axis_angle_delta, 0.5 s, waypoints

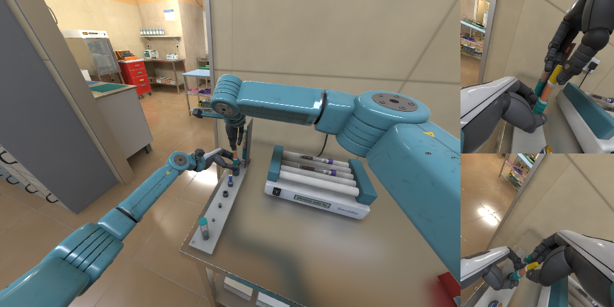R 621 -112 152, 0 0 -100, 87 -50 0, 22, tips 14 29 124, 24 67 125, 6 66 126. L 617 -119 59, -29 -86 -42, -95 32 0, 10, tips 15 -34 123, 21 -57 124, 4 -62 125. Base. Head -10 36. Camera 173 -16 449, 79 -14 -59, -17 -99 0

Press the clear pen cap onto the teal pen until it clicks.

right position: -1.8 0.5 2.9; rotation: 0.28 -0.70 0.65 3.9; gripper: 3.3; thumb: 0.1 -0.6 0.0; index: 0.0 0.4 0.0; middle: 0.0 0.5 0.0
left position: 0.3 0.6 -0.1; rotation: 0.45 0.20 0.87 0.5; gripper: 0.0; thumb: -0.1 -0.7 -0.2; index: 0.0 0.4 -0.1; middle: 0.0 0.8 -0.4
base: 0.0 0.0 0.0
